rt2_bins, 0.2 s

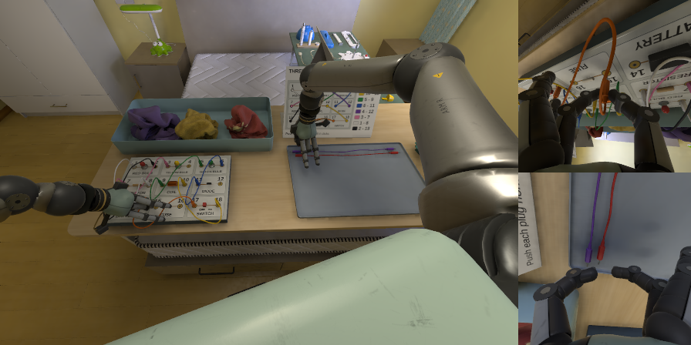R 611 -368 62, -4 1 -100, -100 1 4, 18, tips 0 -19 129, 23 102 129, 0 17 130, -23 102 130. L 535 228 87, 30 -40 -87, 75 65 -4, 5, tips 0 14 145, 23 -78 145, 0 -9 147, -23 -77 145. Base. Head -19 54. Camera 125 -23 685, 55 -19 -81, -32 -95 0

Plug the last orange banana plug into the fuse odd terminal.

0 128 128 128 128 128 128 217 128 128 128 128 128 128 128 128 128 128 128 128 130 126 124 128 130 128 255 128 128 128 128 128 128 128 128 128 128 128 128 128 128 128 128 128
